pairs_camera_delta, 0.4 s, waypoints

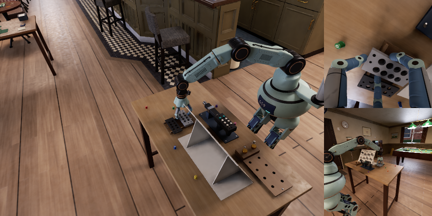R 128 38 1386, 7 73 68, 41 60 -69, 60, tips 0 -36 146, 34 19 147, -34 19 146. Base. Camera 1003, -8 -74 -67

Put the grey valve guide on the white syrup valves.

position x=+26 y=-33 z=-34 rotation rx=+1.1 ry=+14.1 rz=+13.4 grip=-14 thumb thumb_x=+0 thumb_y=+15 thumb_z=-4 index index_x=-23 index_y=-10 index_z=-8 middle middle_x=+23 middle_y=-10 middle_z=-8
